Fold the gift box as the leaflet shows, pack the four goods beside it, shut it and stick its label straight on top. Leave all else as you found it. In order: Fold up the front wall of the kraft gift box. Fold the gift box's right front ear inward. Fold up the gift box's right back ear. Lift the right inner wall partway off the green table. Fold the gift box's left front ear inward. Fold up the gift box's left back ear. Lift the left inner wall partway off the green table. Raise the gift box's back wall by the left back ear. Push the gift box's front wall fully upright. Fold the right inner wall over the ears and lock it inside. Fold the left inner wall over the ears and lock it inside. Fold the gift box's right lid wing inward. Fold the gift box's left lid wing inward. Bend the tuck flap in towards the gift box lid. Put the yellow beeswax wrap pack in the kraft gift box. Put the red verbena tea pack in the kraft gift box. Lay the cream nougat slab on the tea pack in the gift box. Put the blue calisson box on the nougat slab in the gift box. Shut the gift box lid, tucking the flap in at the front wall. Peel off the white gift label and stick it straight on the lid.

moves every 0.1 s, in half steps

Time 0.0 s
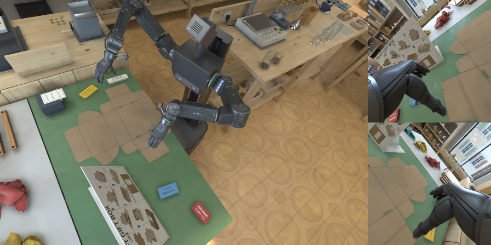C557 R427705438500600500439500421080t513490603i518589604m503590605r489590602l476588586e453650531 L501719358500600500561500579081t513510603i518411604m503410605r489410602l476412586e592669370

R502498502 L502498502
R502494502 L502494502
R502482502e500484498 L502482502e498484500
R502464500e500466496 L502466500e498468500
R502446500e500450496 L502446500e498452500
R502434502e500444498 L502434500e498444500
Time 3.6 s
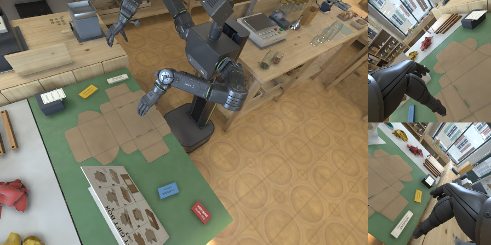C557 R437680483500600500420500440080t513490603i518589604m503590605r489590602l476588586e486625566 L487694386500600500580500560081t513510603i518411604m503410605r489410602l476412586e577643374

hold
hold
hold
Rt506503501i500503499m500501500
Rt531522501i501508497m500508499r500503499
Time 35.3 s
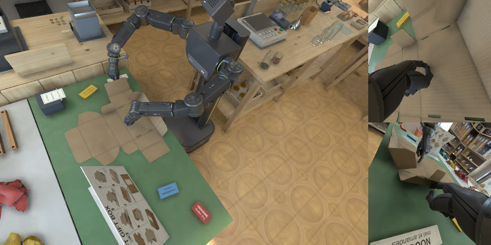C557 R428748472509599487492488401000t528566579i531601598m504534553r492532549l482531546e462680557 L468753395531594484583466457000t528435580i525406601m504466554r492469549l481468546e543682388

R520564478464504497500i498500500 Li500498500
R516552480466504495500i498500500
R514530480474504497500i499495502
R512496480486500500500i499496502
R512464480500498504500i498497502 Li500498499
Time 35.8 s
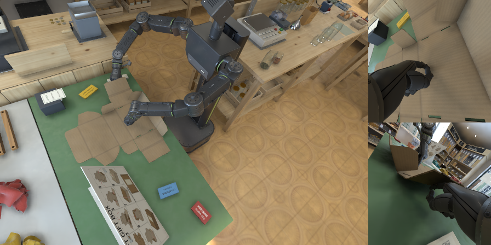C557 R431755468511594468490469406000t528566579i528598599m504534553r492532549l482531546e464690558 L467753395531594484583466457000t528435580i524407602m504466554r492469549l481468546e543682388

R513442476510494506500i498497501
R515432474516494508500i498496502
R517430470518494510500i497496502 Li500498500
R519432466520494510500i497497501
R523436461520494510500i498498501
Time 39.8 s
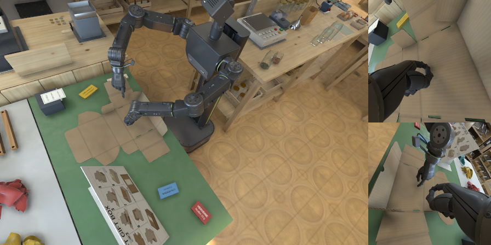C557 R446721434499598517506517402000t528566579i524592602m504534553r492532549l482531546e456661521 L467753395530594485583466457000t528435580i524407602m504466554r492469549l481468546e543682388

R500502498
hold
L508508498i500502501
L512482496i499503501
L530466479494498494500i499504501
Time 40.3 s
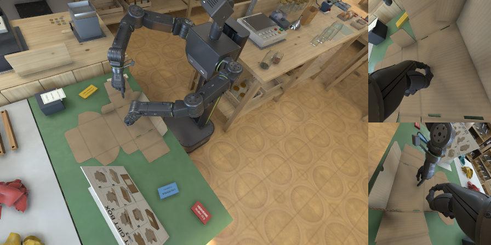C557 R445721434499598517506518402000t528566579i524592602m504534553r492532549l482531546e456661520 L468752394532593484583464457000t528435580i524408603m504466554r492469549l481468546e543682388

L559458455496494504500i499504501
R512506494502500502500 L591462434498492514500i501498499e602460420
R525526475508498502500 L614476424500490522500
R537552453516498502500 L628488423501490526500i501498499
R547576433522498502500 L637496433503488530500
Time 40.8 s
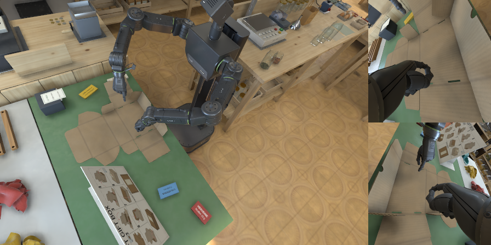C557 R448726430498597522507522403000t528566579i524592602m504534553r492532549l482531546e457662516 L486747382522596484589473462000t528435580i524408602m504466554r492469549l481468546e563675374

R554592421526496501500 L643498445503486534500
R560598417526496503500 L649498461505486538500
R554598429524496503500e547554373 L653498473505484540500e702506484
R543596447518498504500e542552399 L654498481503484540500e700508506
R529588467510498502500 L654500487503484540500e699508526
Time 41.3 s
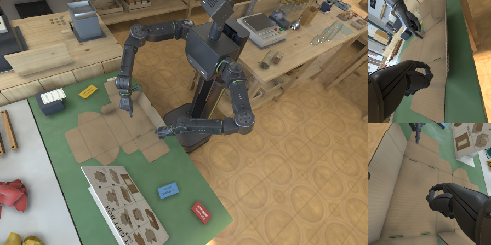C557 R458744416497592538509538408000t528566579i524592602m504534553r492532549l482531546e463671493 L514747374498599487596498471000t528435580i524408602m504466554r492469549l481468546e601675366

R516576484 L652500495503484542500
R506558494 L634504507503484540500
R502542500 L601506524503486536500
R500530502 L571510538503486532500
R500528504 L541514551503490526500
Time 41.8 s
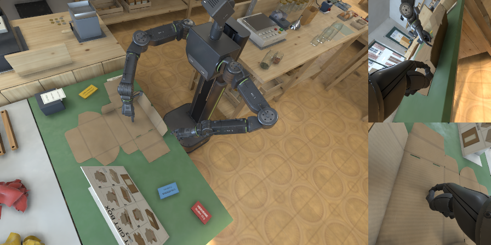C557 R459752414496593537509538408000t528566579i524590602m504534553r492532549l482531546e466677488 L535748376475596486596523482000t528435580i524408602m504466554r492469549l481468546e632677375

R498528506 L509524556502494520500
Ri501502500 L481532556502496516500
L461536545502498514500
L451538527502498510500
Ri501505498 L452534511
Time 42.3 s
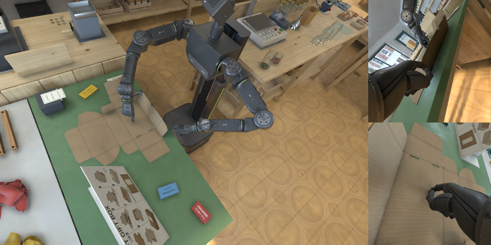C557 R459753414497594534509534407000t528566579i524588603m504534553r492532549l482531546e466678488 L531754385466593487593532485000t528435580i524408602m504466554r492469549l481468546e630681375

Ri501506498 L466524503
Ri501507498
Ri501508498
Ri500509497
hold
hold
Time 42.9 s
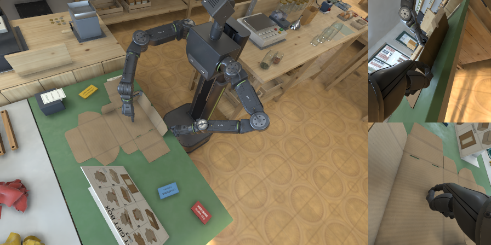C557 R459753414497594534509534407000t528566579i524589603m504534553r492532549l482531546e466678489 L528756385465593487593533485000t528435580i524408602m504466554r492469549l481468546e627684373

Ri500509496
Ri500510496
L496502496
Ri501511496
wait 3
Ri500511496
Le506508504
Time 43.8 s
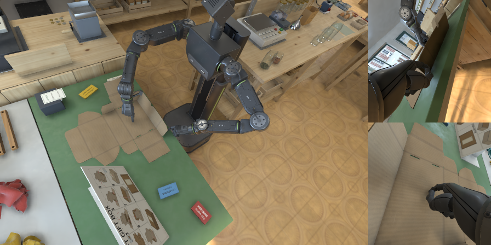C557 R459753414497594534509534407000t528566579i524590603m504534553r492532549l482531546e466678489 L528756385465593487593533485000t528435580i524408602m504466554r492469549l481468546e626684373

Ri500512495 Le510516508
Le512524512
Ri500514493
Ri500512494 Le514526514
hold
